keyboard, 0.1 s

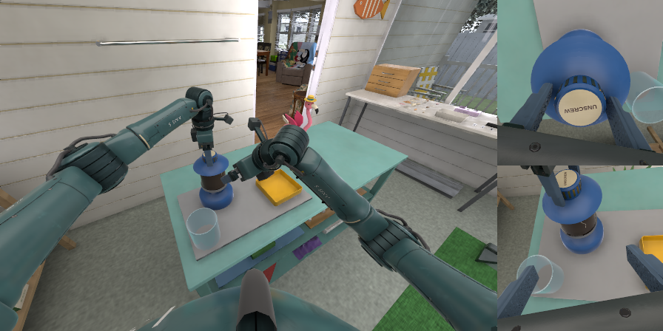R -21 321 370, -46 73 50, 73 0 68, 110. L -145 365 497, -1 100 0, 19 0 -98, 67. Base. Camera 604, 0 63 77, 100 0 0

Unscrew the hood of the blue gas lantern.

L> a1 f1 e12
